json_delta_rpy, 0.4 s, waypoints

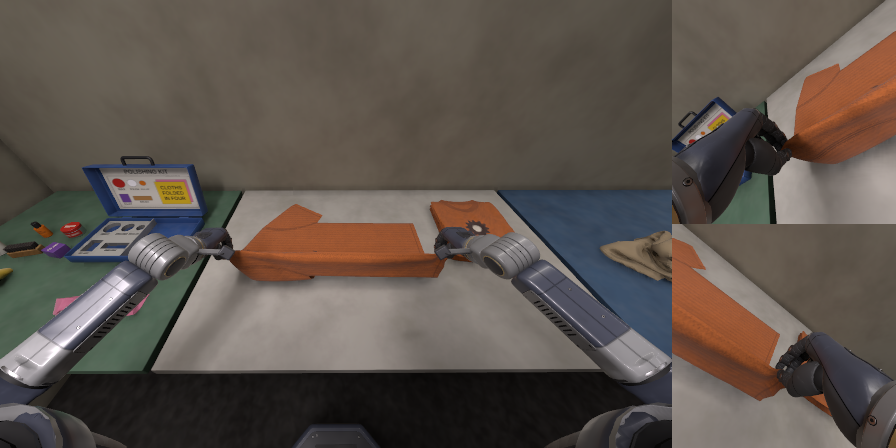R 540 -305 949, 21 0 -98, 98 0 21, 0, tips 16 48 121, 22 59 126, 3 54 124, -13 50 122, -28 52 109. L 538 313 949, 21 1 -98, -98 -1 -21, 1, tips 14 -44 122, 17 -60 125, 2 -58 125, -13 -54 122, -27 -54 109. Base. Head 0 42. Camera 117 0 1450, 74 0 -67, 0 -100 0

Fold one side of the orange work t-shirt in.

{"right": {"position": {"x": -35.3, "y": -0.5, "z": -36.3}, "rotation": {"roll": 0.1, "pitch": -0.8, "yaw": 0.0}, "thumb": {"thumb_x": 4.9, "thumb_y": 30.3, "thumb_z": -19.0}, "index": {"index_x": -1.9, "index_y": -25.7, "index_z": -12.1}, "middle": {"middle_x": 1.3, "middle_y": -10.0, "middle_z": -4.9}, "ring": {"ring_x": 0.0, "ring_y": -0.1, "ring_z": 0.0}, "little": {"little_x": 0.1, "little_y": 0.0, "little_z": 0.0}}, "left": {"position": {"x": -35.2, "y": -0.2, "z": -37.0}, "rotation": {"roll": 0.0, "pitch": -0.7, "yaw": 0.0}, "grip": 0.00, "thumb": {"thumb_x": 6.4, "thumb_y": -33.1, "thumb_z": -20.1}, "index": {"index_x": 2.9, "index_y": 24.0, "index_z": -11.0}, "middle": {"middle_x": 1.8, "middle_y": 12.7, "middle_z": -6.0}, "ring": {"ring_x": 0.2, "ring_y": 1.2, "ring_z": -0.4}, "little": {"little_x": 0.1, "little_y": 0.0, "little_z": 0.0}}, "base": {"forward": -0.1, "left": -0.1, "turn_left": 0.0}}
